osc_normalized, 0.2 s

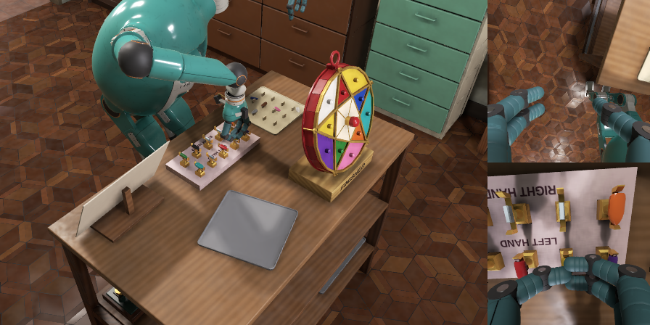R 448 -210 57, 1 0 -100, 17 99 0, 0, tips 0 -6 127, 12 3 128, -12 3 128. L 361 379 211, 0 -1 -100, 2 -100 1, 60, tips 0 39 145, 12 -38 146, -12 -38 146. Base. Camera 1063 -1255 1090, -35 64 -68, 87 50 2

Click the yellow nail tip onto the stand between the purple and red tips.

[0.004, -0.002, -0.020, 0.000, 0.000, 0.000, 1.00, 0.000, 0.000, 0.000, 0.000, 0.000, 0.000, 0.000, 0.000, 0.000, 0.000, 0.000, 0.000, 0.000, 0.000, 0.000, 0.05, 0.000, 0.000, 0.000, 0.000, 0.000, 0.000, 0.000, 0.000, 0.000, 0.000, 0.000, 0.000]
